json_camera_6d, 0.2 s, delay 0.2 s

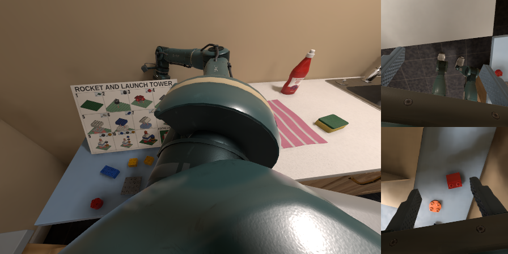R -176 -179 718, -24 79 57, -55 -59 59, 72. L -564 231 9, 0 70 71, 23 -69 68, 110. Base. Head -77 46. Camera 1309, 0 -70 -72
{"right": {"position": [-0.176, -0.179, 0.718], "rotation": [-0.800, 0.177, -0.574, -0.552, -0.592, 0.587], "gripper": 0.072}, "left": {"position": [-0.564, 0.231, 0.009], "rotation": [-0.973, -0.167, 0.162, 0.232, -0.693, 0.683], "gripper": 0.110}, "base": [0.000, 0.000, 0.000], "head": [-1.335, 0.799]}

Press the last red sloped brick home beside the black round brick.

{"right": {"position": [-0.174, -0.138, 0.763], "rotation": [-0.784, 0.188, -0.592, -0.572, -0.589, 0.571], "gripper": 0.072}, "left": {"position": [-0.564, 0.231, 0.009], "rotation": [-0.973, -0.166, 0.162, 0.232, -0.692, 0.683], "gripper": 0.110}, "base": [0.000, 0.000, 0.000], "head": [-1.335, 0.799]}
